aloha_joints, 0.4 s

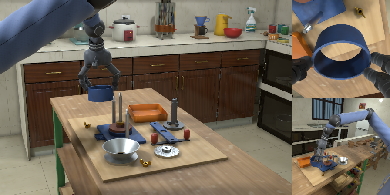R joints 126 21 -107 113 -56 18 38, 688 107 183, 16 29 -94, -86 51 0, 93, tips 0 -61 176, 15 58 178, -15 51 178. Torso joints 548. Base. Camera 207 -1338 616, 41 86 -30, 90 -43 2
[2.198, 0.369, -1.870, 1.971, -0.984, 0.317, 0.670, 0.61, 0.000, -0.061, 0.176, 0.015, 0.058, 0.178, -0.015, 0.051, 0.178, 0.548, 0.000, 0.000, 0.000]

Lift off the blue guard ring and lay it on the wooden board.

[2.089, 0.311, -1.914, 1.993, -0.929, 0.165, 0.699, 0.51, 0.000, -0.047, 0.176, 0.015, 0.042, 0.177, -0.015, 0.046, 0.177, 0.548, 0.000, 0.000, 0.001]
